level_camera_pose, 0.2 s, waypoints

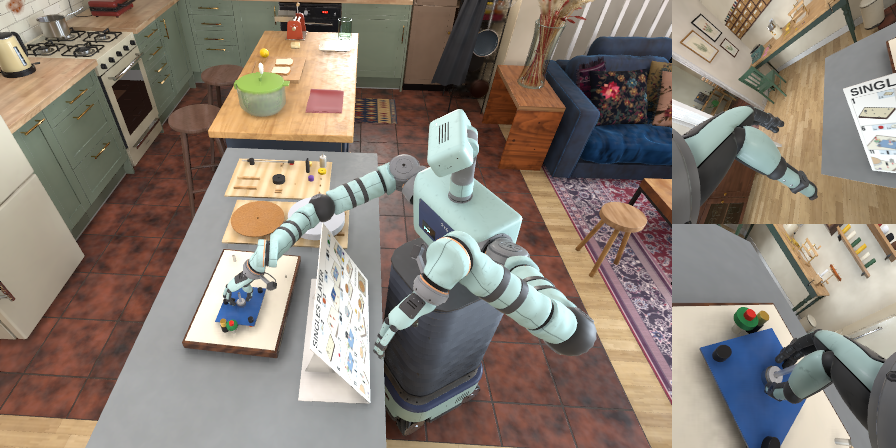R -281 1010 757, -3 100 3, -97 -2 -23, 29, tips 12 18 104, 20 60 105, 5 61 106. L 125 699 438, 0 100 0, 78 0 62, 81, tips 13 10 103, 18 -89 104, 3 -90 105. Base. Camera 1089, 1 68 74, 100 -1 0
R430752439497600503403498477029t500500500i500500500m500500500 L531675360500600500578500562081t500500500i500500500m500500500 B500500500

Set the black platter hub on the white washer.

R430745439497600503403498477029i500501500
